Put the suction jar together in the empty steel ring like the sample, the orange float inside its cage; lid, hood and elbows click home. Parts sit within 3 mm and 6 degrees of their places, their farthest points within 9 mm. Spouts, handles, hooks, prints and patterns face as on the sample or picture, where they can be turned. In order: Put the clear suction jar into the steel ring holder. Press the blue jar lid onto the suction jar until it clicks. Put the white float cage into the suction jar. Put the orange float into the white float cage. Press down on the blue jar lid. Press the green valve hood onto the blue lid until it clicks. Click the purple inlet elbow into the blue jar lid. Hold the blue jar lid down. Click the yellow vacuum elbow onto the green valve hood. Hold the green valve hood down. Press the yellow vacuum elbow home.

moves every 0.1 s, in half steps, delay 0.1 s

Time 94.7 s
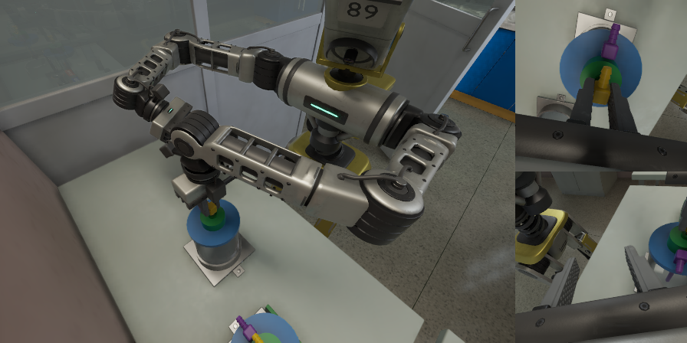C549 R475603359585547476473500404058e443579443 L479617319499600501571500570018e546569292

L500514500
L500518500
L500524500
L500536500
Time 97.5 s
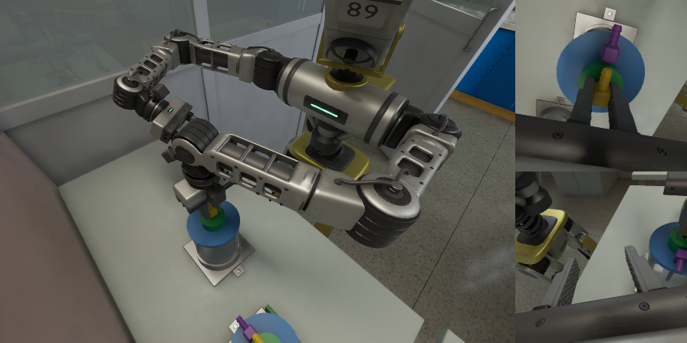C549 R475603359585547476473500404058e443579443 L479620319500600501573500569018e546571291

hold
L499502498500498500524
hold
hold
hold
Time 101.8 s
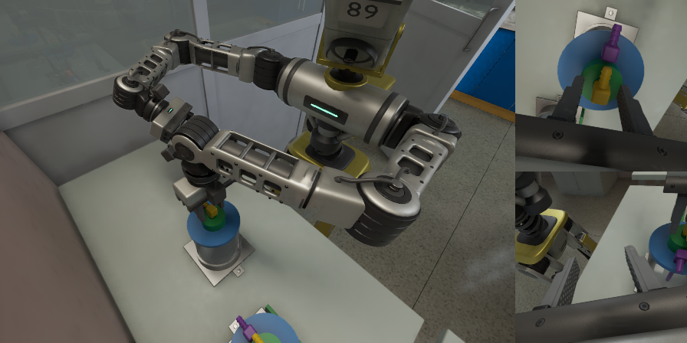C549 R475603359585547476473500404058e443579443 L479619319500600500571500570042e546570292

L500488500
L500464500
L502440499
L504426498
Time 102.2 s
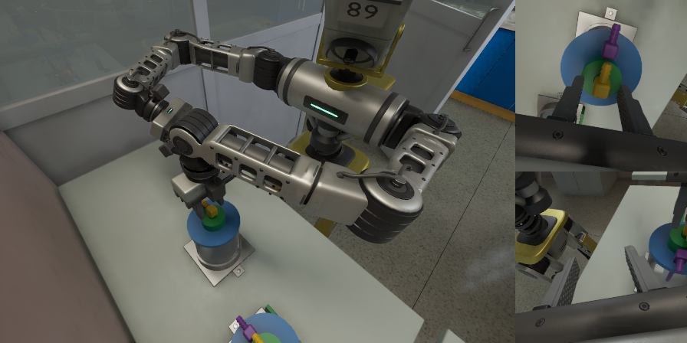C549 R475603359585547476473500404058e443579443 L479612319500600500571500570042e546566292

L506428495
L510438493
L509458491
L505482496
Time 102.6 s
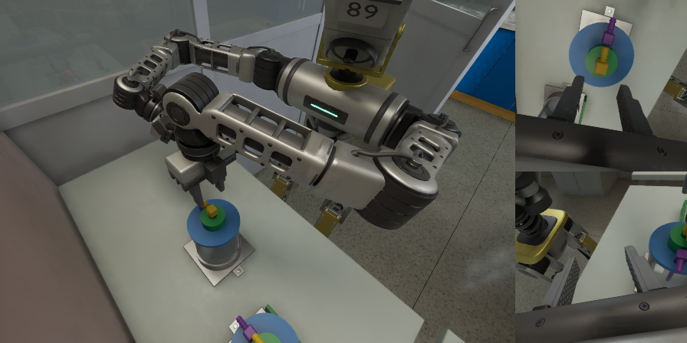C549 R475603359585547476473500404058e443579443 L481599317500600500571500570042e547560293

hold
hold
L500500500
hold
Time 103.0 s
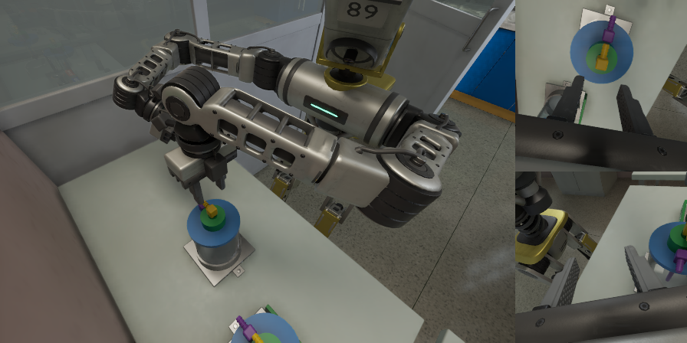C549 R475603359585547476473500404058e443579443 L481599317500600500571500570042e547560294

hold
hold
hold
hold
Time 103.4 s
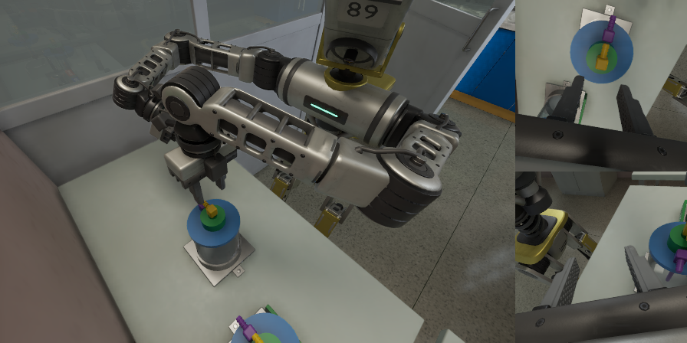C549 R475603359585547476473500404058e443579443 L481598317500600500571500570042e547560294

done
